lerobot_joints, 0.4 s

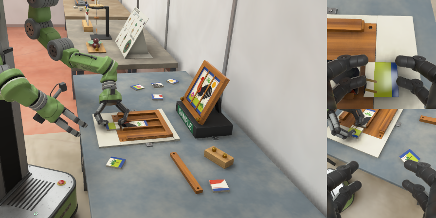R joints 43 -9 68 54 108 -146 71, 499 -344 945, 40 58 -71, 82 -57 0, 70, tips 18 -43 146, 18 43 145, -18 43 146, -18 -43 145. L joints -23 -17 71 41 47 -75 69, 545 -110 827, 32 -57 -76, -87 -50 0, 37, tips 18 26 131, 18 -26 131, -18 -31 131, -18 31 132. Torso joints 670. Base. Camera 994 -1252 1510, -19 88 -44, 97 24 7
{"right_j1.pos": 42.6, "right_j2.pos": -8.9, "right_j3.pos": 68.3, "right_j4.pos": 54.2, "right_j5.pos": 107.5, "right_j6.pos": -146.2, "right_j7.pos": 70.8, "right_grip.pos": 55, "right_thumb_x.pos": 18.4, "right_thumb_y.pos": -42.8, "right_thumb_z.pos": 145.5, "right_index_x.pos": 18.4, "right_index_y.pos": 42.9, "right_index_z.pos": 145.4, "right_middle_x.pos": -18.4, "right_middle_y.pos": 42.7, "right_middle_z.pos": 145.5, "right_ring_x.pos": -18.4, "right_ring_y.pos": -42.6, "right_ring_z.pos": 145.5, "left_j1.pos": -23.1, "left_j2.pos": -16.6, "left_j3.pos": 70.7, "left_j4.pos": 41.2, "left_j5.pos": 47.1, "left_j6.pos": -74.6, "left_j7.pos": 68.5, "left_grip.pos": 29, "left_thumb_x.pos": 18.4, "left_thumb_y.pos": 26.3, "left_thumb_z.pos": 130.7, "left_index_x.pos": 18.4, "left_index_y.pos": -26.3, "left_index_z.pos": 130.5, "left_middle_x.pos": -18.4, "left_middle_y.pos": -30.9, "left_middle_z.pos": 131.5, "left_ring_x.pos": -18.4, "left_ring_y.pos": 31.4, "left_ring_z.pos": 131.7, "t1.pos": 670.5, "forward.pos": 0.0, "left.pos": 0.0, "turn_left.pos": 0.0}

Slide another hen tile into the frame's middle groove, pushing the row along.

{"right_j1.pos": 42.5, "right_j2.pos": -8.8, "right_j3.pos": 68.2, "right_j4.pos": 54.1, "right_j5.pos": 107.5, "right_j6.pos": -146.1, "right_j7.pos": 70.7, "right_grip.pos": 55, "right_thumb_x.pos": 18.4, "right_thumb_y.pos": -43.4, "right_thumb_z.pos": 145.3, "right_index_x.pos": 18.4, "right_index_y.pos": 42.9, "right_index_z.pos": 145.4, "right_middle_x.pos": -18.4, "right_middle_y.pos": 42.5, "right_middle_z.pos": 145.4, "right_ring_x.pos": -18.4, "right_ring_y.pos": -42.4, "right_ring_z.pos": 145.4, "left_j1.pos": -22.1, "left_j2.pos": -13.8, "left_j3.pos": 69.1, "left_j4.pos": 39.4, "left_j5.pos": 48.1, "left_j6.pos": -74.9, "left_j7.pos": 66.9, "left_grip.pos": 29, "left_thumb_x.pos": 18.4, "left_thumb_y.pos": 26.2, "left_thumb_z.pos": 130.7, "left_index_x.pos": 18.4, "left_index_y.pos": -26.3, "left_index_z.pos": 131.1, "left_middle_x.pos": -18.4, "left_middle_y.pos": 1.0, "left_middle_z.pos": 113.5, "left_ring_x.pos": -18.4, "left_ring_y.pos": -0.6, "left_ring_z.pos": 113.7, "t1.pos": 670.4, "forward.pos": 0.2, "left.pos": -0.1, "turn_left.pos": 0.0}
